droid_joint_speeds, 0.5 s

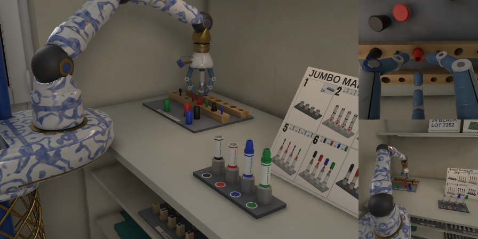R joints -24 50 -30 74 27 63 -67, 620 72 85, -1 2 -100, 53 85 1, 34, tips 0 -25 147, 21 12 146, -22 13 146. Torso joints 490. Base. Camera -291 -1138 522, 53 78 -34, 83 -56 -1

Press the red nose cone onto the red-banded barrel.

[0.01, 0.04, 0.03, 0.03, 0.01, -0.07, -0.01, 0.82, 0.000, 0.009, 0.000, -0.008, -0.004, 0.000, 0.006, -0.003, 0.001, 0.000, 0.000, 0.000, 0.000]
